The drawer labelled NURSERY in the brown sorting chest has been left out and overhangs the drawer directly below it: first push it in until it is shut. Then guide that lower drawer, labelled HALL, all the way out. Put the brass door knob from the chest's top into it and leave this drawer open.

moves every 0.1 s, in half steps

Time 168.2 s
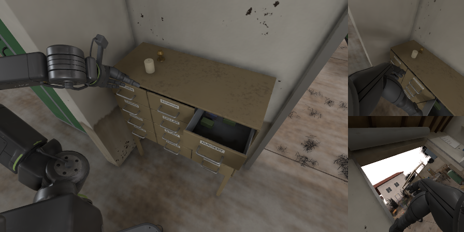C551 R562577247511489599593466485081t513490603i518589604m503590605r489590602l476588586e512658184 L463588357573565520553464423081t513510603i518411604m503411605r489410602l476412586e370566324

R497498497 L499498497
L508502497495500496500
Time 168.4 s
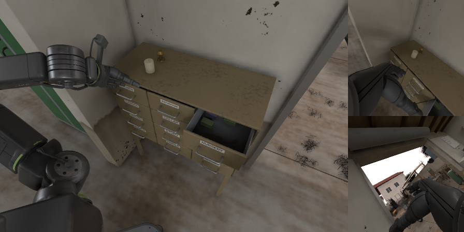C551 R562577247511489599593466485081t513490603i518589604m503590605r489590602l476588586e512658184 L463588357573565520553464423081t513510603i518411604m503411605r489410602l476412586e370566324

L526508496485500489500
L552516492474498480500
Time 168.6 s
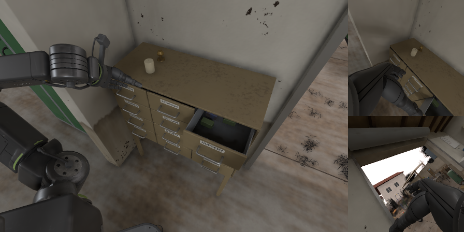C551 R562577247511489599593466485081t513490603i518589604m503590605r489590602l476588586e512658184 L464589357574564518553461424081t513510603i518411604m503411605r489410602l476412586e371566325

L577526490460498471500
L598538482446496465500
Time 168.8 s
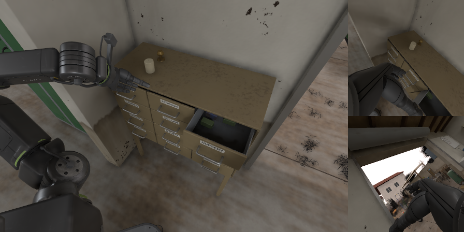C551 R562577247511489599593466485081t513490603i518589604m503590605r489590602l476588586e512658184 L470590356578561513550450429081t513510603i518411604m503411605r489410602l476412586e374565329

L615552472432492461500
L625564459419490462500
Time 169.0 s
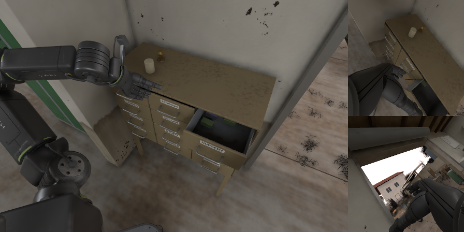C551 R562577247511489599593466485081t513490603i518589604m503590605r489590602l476588586e512658184 L479594354584553504545434440081t513510603i518411604m503410605r489410602l476412586e379566336

L627572447411488465500
L623578434406488469500
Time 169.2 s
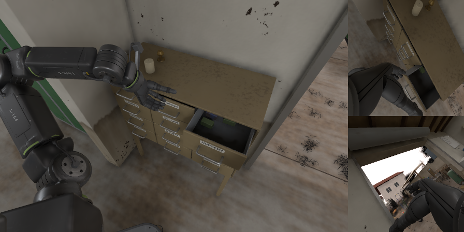C551 R562577247511489599593466485081t513490603i518589604m503590605r489590602l476588586e512658184 L493601349590542493537414465081t513510603i518411604m503410605r489410602l476412586e387568345

L617582425403486472500
L605582416401484478500
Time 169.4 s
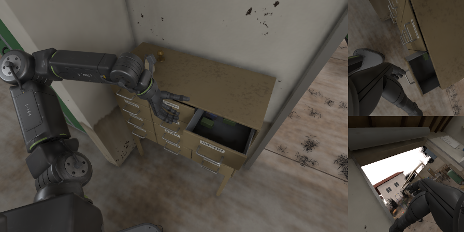C551 R562577247511489599593466485081t513490603i518589604m503590605r489590602l476588586e512658184 L503608343594532486532405492081t513510603i518411604m503410605r489410602l476412586e394573352

L598580408396484482500
L588578401395482486500
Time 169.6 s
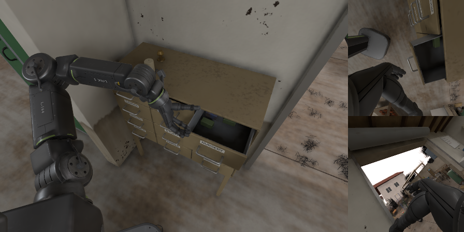C551 R562577247511489599593466485081t513490603i518589604m503590605r489590602l476588586e512658184 L511614335596523482527406520081t513510603i518411604m503410605r489410602l476412586e401580359

L580574398390480491500
L572568398389478494500
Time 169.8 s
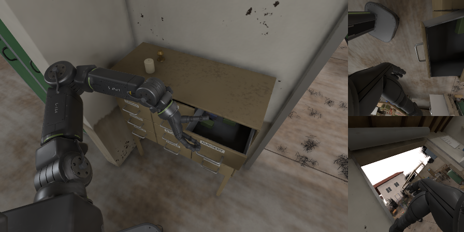C551 R562577247511489599593466485081t513490603i518589604m503590605r489590602l476588586e512658184 L516619329597517482524412542081t513510603i518411604m503410605r489410602l476412586e408591364

L563562399385476497500
L555556402384474501500
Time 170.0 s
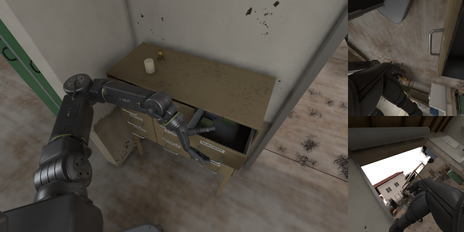C551 R562577247511489599593466485081t513490603i518589604m503590605r489590602l476588586e512658184 L523625319598510485518436575081t513510603i518411604m503410605r489410602l476412586e414605367

L549550404381474502500
L542546411378472505500e538656469
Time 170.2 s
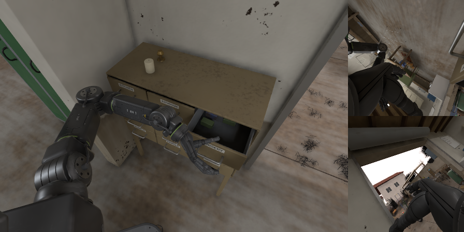C551 R562577247511489599593466485081t513490603i518589604m503590605r489590602l476588586e512658184 L527629312599507490512465593081t513510603i518411604m503410605r489410602l476412586e418619366

L538542420375470506500e529644458
L529538434373466505500
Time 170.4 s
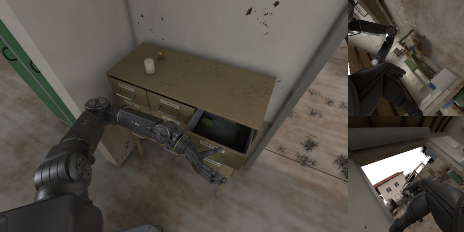C551 R562577247511489599593466485081t513490603i518589604m503590605r489590602l476588586e512658184 L531632306600506496504499600081t513510603i518411604m503410605r489410602l476412586e421630363

L525536450373462505500e512630438
L517538466373458505500e501640415
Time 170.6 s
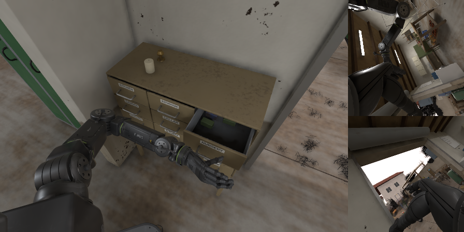C551 R562577247511489599593466485081t513490603i518589604m503590605r489590602l476588586e512658183 L533635302600508504493535594081t513510603i518411604m503410605r489410602l476412586e422641359

L510540483374454503500e489652388
L503546499375448501500e473656354
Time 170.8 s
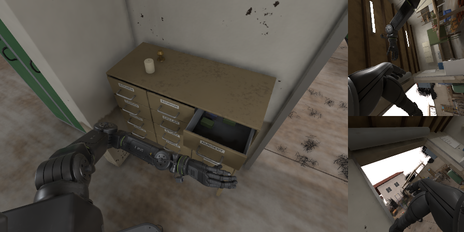C551 R562577247511489599593466485081t513490603i518589604m503590605r489590602l476588586e512658184 L534638301599512511485558580081t513510603i518411604m503410605r489410602l476412586e421653351

L493554516380442499500e465646329
L483564529387436498500e458622313
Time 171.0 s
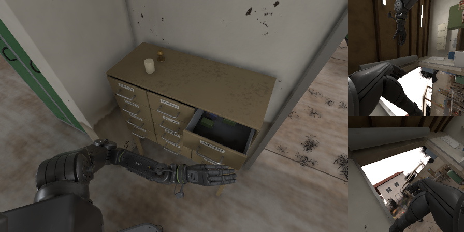C551 R562577247511489599593466485081t513490603i518589604m503590605r489590602l476588586e512658184 L534642302596518520474581552081t513510603i518411604m503410605r489410602l476412586e419665338

L470574539397430496500e460596309
L460576541408428494500e465568322
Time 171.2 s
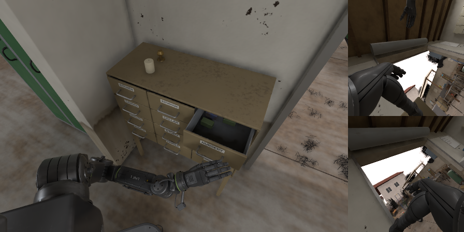C551 R562577247511489599593466485081t513490603i518589604m503590605r489590602l476588586e512658184 L531650307590527534467594511081t513510603i518411604m503410605r489410602l476412586e415674323

R498500499 L454576539423432496500e472544341
L452570533437438498500e482524383
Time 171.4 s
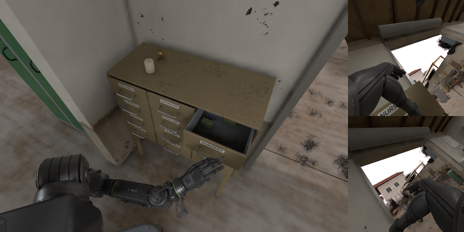C551 R562577246511489599593466485081t513490603i518589604m503590605r489590602l476588586e512658184 L527656310583535543468594485081t513510603i518411604m503410605r489410602l476412586e412678310

L454562525452446500500e490512423
L459550519464458502500e495506452
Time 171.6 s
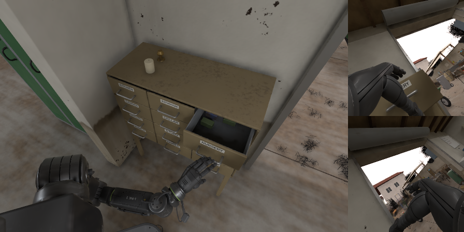C551 R562577246511489599593466485081t513490603i518589604m503590605r489590602l476588586e512658184 L524661313576542549471590468081t513510603i518411604m503410605r489410602l476412586e411679303

L466538511476468500500e500504471
L477524507485480500500e501504483
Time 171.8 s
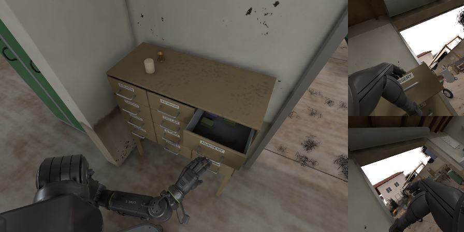C551 R562577246511489599593466485081t513490603i518589604m503590605r489590602l476588586e512658184 L521664314573545552474588461081t513510603i518411604m503410605r489410602l476412586e411680300

L486512502493488501500e501502492
hold
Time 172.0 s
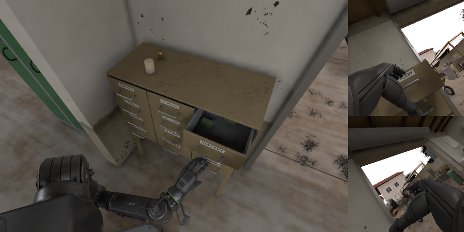C551 R562577246511489599593466485081t513490603i518589604m503590605r489590602l476588586e512658184 L520666314570547554476587457081t513510603i518411604m503410605r489410602l476412586e411680299

hold
hold
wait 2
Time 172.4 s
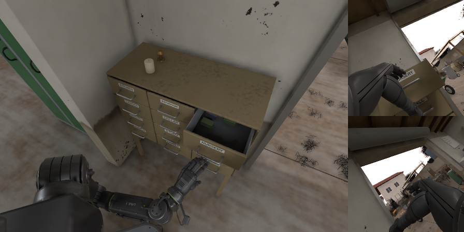C551 R562577246511489599593466485081t513490603i518589604m503590605r489590602l476588586e512658184 L520666314570547554476587457081t513510603i518411604m503410605r489410602l476412586e411680299

hold
hold
L497498501
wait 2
L501498503
L510496517
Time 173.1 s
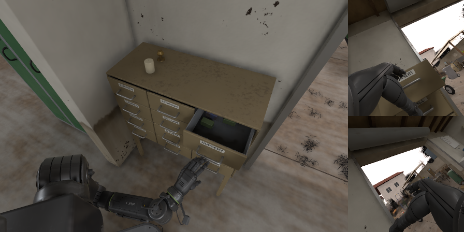C551 R562577246511489599593466485081t513490603i518589604m503590605r489590602l476588586e512658184 L520665314570547554475587457081t513510603i518411604m503410605r489410602l476412586e411680299

L521496536
L529496552
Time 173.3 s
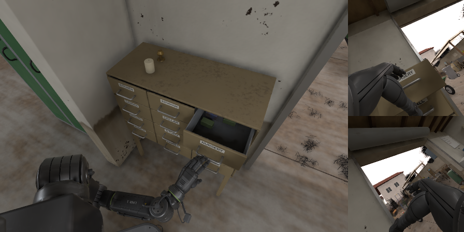C551 R562577246511489599593466485081t513490603i518589604m503590605r489590602l476588586e512658184 L521665317570547554475587457081t513510603i518411604m503410605r489410602l476412586e412680300

L534496561
L537496565499498502500
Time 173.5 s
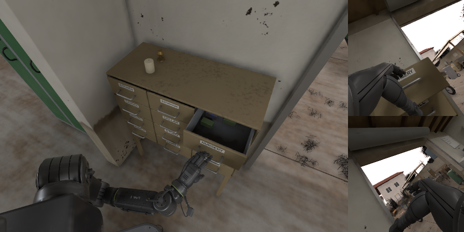C551 R562577246511489599593466485081t513490603i518589604m503590605r489590602l476588586e512658184 L524665321570547554475587457081t513510603i518411604m503410605r489410602l476412586e414680302

L537496569500494504500
L541496575501490507500
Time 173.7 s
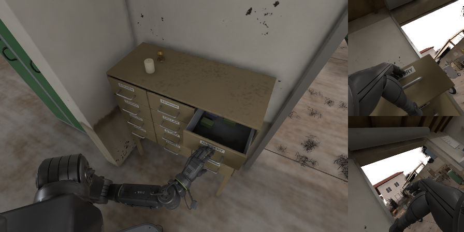C551 R562577246511489599593466485081t513490603i518589604m503590605r489590602l476588586e512658184 L527665327569547555475587456081t513510603i518411604m503410605r490411602l476412586e418680304

L547498582500486509500
L552500589500484509500
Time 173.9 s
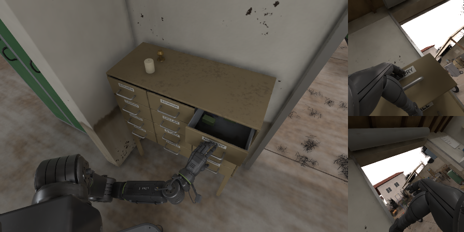C551 R561577246511488599593466485081t513490603i518589604m503590605r489590602l476588586e512658184 L531664332566548558475586456081t513510603i518411604m503411605r490413603l476412586e422681306

L553500592500484511500r499496499
L546500584500486511500r499495499e563492530
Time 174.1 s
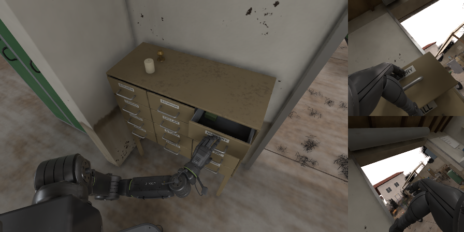C551 R562577246511488599593466485081t513490603i518589604m503590605r489590602l476588586e512658184 L535664340562549561475586456081t513510603i518411604m504411605r490413603l476412586e428680307

L540500573499488508500m500498500e554490531
L530500560r499495499e541490527
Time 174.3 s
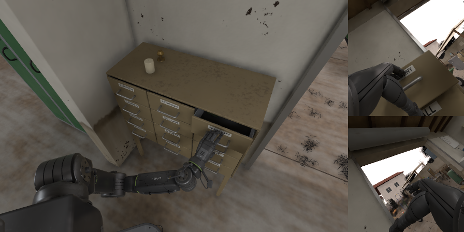C551 R562577246511489599593466485081t513490603i518589604m503590605r489590602l476588586e512658184 L539664345558551564475586455081t513510603i518411604m504411605r490412603l476412586e433680310

L525500548r499495499
L519500541r498494499
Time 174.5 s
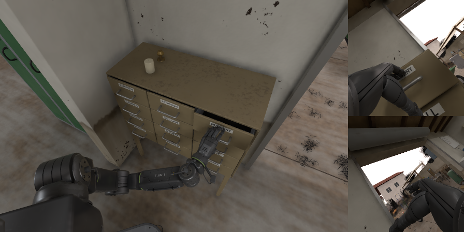C551 R562577246511488599593466485081t513490603i518589604m503590605r489590602l476588586e512658184 L541664349557551565475585455081t513510603i518411604m504412605r490412603l476412586e435679311

L515500535m499497500r498494498
L510500526
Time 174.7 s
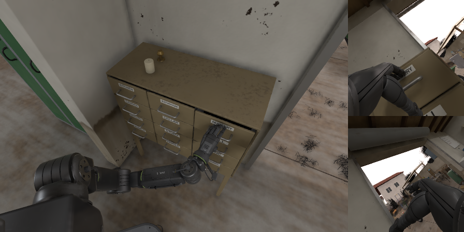C551 R562577246511488599593466485081t513490603i518589604m503590605r489590602l476588586e512658184 L542664352557551565475585454081t513510603i518411604m504412605r490412603l476412586e437679313

L505500518499500502500m499497500r498493498
Lm499496500
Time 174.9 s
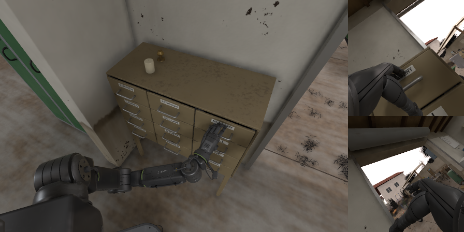C551 R562577246511488599593466485081t513490603i518589604m503590605r489590602l476588586e512658184 L543664353556551565475585455081t513510603i518411604m504412605r490412603l476412586e437678313

L501502512m499495500r499492498
hold
Lm499494500r498491497
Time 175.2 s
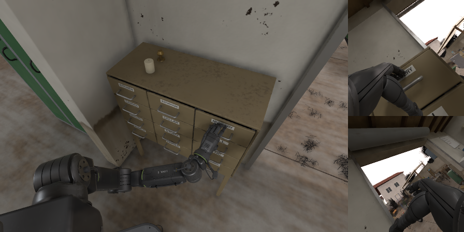C551 R562577246511488599593466485081t513490603i518589604m503590605r489590602l476588586e512658184 L543664353556551565475586455081t513510603i518411604m504413605r490413603l476412586e437678313

L497502501t500495501i500505501m499504500r499501499l500504502
L488502484t500489501i500511501m500511500r500508499l500508504
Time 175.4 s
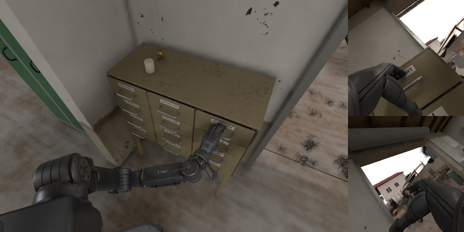C551 R562577246511488599593466485081t513490603i518589604m503590605r489590602l476588586e512658184 L543664353556551565475586455081t513509604i518412605m504413606r489412603l476413586e437678313

L472510459t500489501i500513501r500511500l500508504
L457520430t500488500i500511500m500511500r500512500l500506503
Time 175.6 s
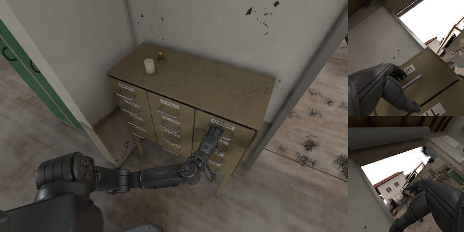C551 R562577247511489599593466486081t513490603i518589604m503590605r489590602l476588586e512658184 L540665350556552565474585454064t513500605i518423606m504423605r489421602l476420590e436679312

L455544430t500489500i500511500m500512500r500512500l501508502
R497498497 L465578451t500488500i500511500m500512500r500511500l501510502
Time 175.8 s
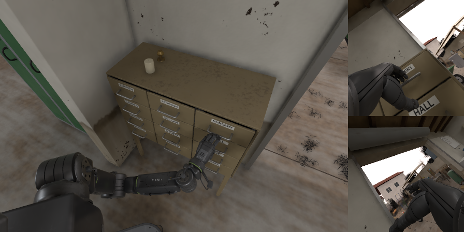C551 R562577247511489599593466485081t513490603i518589604m503590605r489590602l476588586e512658184 L537668345556552564474585454054t513494605i518428606m504428606r489426602l477423591e432680308

L481600483t500495500i500501500m500501500r500507500l500508501e474502490
L496602505t501484498i500507499m500503499r500506500l500507500e491500505
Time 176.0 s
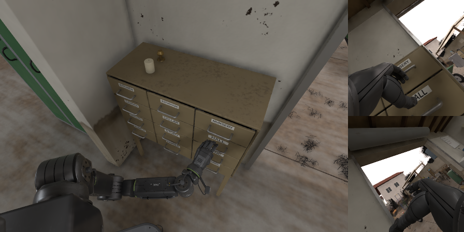C551 R562577246511489599593466485081t513490603i518589604m503590605r489590602l476588586e512658184 L536675342556552564474585454043t513489605i518433606m504433606r489432602l477430592e429681307

L505588518t500498500i500503500m500503500l500503500
R496498498 L510568522t500497500i500503500m500503500l500503500
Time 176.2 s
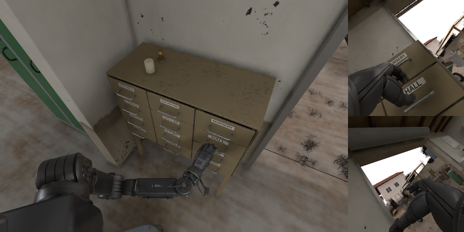C551 R562577247511489599593466485081t513490603i518589604m503590605r489590602l476588586e512658184 L536685344556552564474585454034t513483604i518436605m504435605r489436602l477433592e429680307

L515552524t501487497i500509499m500507499
L520540529t500502500i500501500m500501500
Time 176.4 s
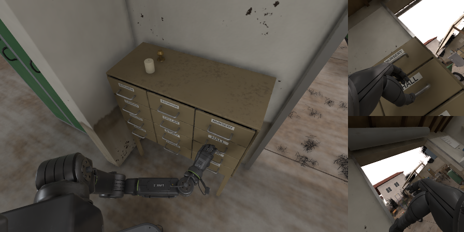C551 R562577246511489599593466485081t513490603i518589604m503590605r489590602l476588586e512658184 L538689346556552564474585454025t514477603i518440605m504438605r489436602l477434592e430680308

L525534533t499499500i500504500m500505500r500505500l500504500
L528530535t499501501i500504500m500504500l500504500
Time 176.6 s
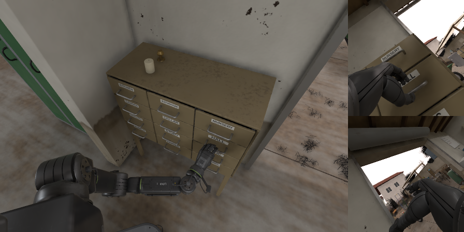C551 R562577246511489599593466485081t513490603i518589604m503590605r489590602l476588586e512658184 L540692349556552564474585454028t513480604i518440605m504439605r489439602l477436592e433680310

L528528535i500505500m500505500r500505500l500504500
L526524531i500505500m500505500r500506500l500504500
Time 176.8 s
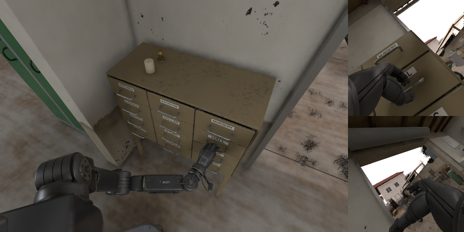C551 R562577246511489599593466485081t513490603i518589604m503590605r489590602l476588586e512658184 L543695352556552564474585454022t513478604i518444605m504442605r489441602l477439592e436679311

L520518524t500497500i500504500m500504500r500506500l500504500
Lt500497500i500505500m500505500r500506500l500505500
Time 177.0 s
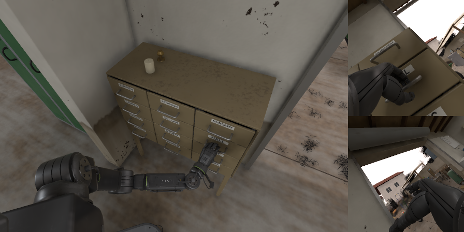C551 R562577246511489599593466485081t513490603i518589604m503590605r489590602l476588586e512658184 L544696354556552564474585454018t513477604i518447605m504445605r489446602l477441592e438679312

L504504506t500497500i500505500m500505500r500506500l500505500
L499500502t500497500i500505500m500505500r500506500l500505500
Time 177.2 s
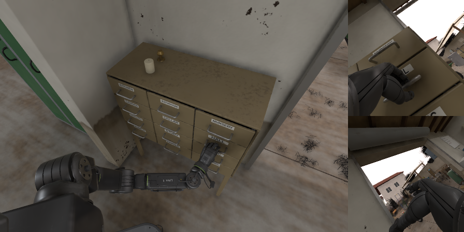C551 R562577246511489599593466485081t513490603i518589604m503590605r489590602l476588586e512658184 L545697354556552564474585454013t513475604i518450605m504448605r489449602l477444592e439678312

Lt500497500i500505500m500505500r500506500l500505500
Lt500496500i500505500m500505500r500506500l500505500
